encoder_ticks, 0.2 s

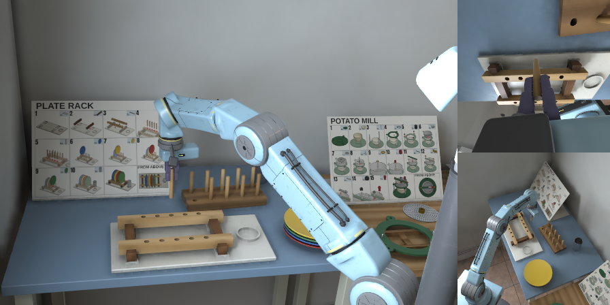R joints 0 49 -15 54 -16 93 -9, 709 -69 993, 0 0 -100, -51 -86 0, 10. Torso joints 467. Camera -153 886 1638, 52 -75 -40, -80 -59 6
2047,2605,1881,2666,1860,3110,1942,10,467

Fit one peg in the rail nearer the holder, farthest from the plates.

1998,2604,1880,2648,1851,3136,1982,0,467
